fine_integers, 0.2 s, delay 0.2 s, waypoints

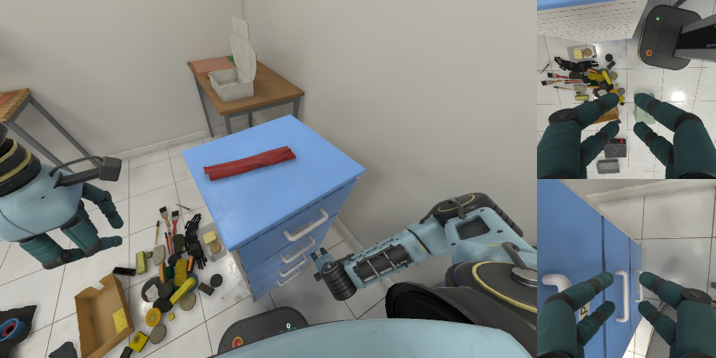R 274 -273 635, 40 -23 -88, -90 -27 -34, 26, tips 19 -21 131, 19 21 131, -19 21 131, -19 -21 131. L 308 201 1081, 0 0 -100, -98 -18 0, 16, tips 19 16 131, 19 -16 131, -19 -16 131, -19 16 131. Base. Head -15 49. Camera 128 -21 1348, 64 -17 -75, -26 -97 0
27356,-27314,63477,-23358,18551,-7286,2613,1868,-2123,13102,1857,2110,13080,-1857,2104,13088,-1857,-2120,13121,30804,20079,108116,24138,-20085,35,1577,1855,1608,13107,1857,-1588,13133,-1857,-1606,13085,-1857,1609,13102,0,0,0,-2605,8505

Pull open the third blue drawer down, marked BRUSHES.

28866,-20712,53536,-22777,18389,-8264,2620,1868,-2229,13108,1857,2108,13085,-1857,2104,13093,-1857,-2112,13125,30774,20104,108128,24109,-20216,66,1589,1855,1685,13038,1857,-1569,13130,-1857,-1590,13091,-1857,1628,13051,-3,21,-1,-2601,8513
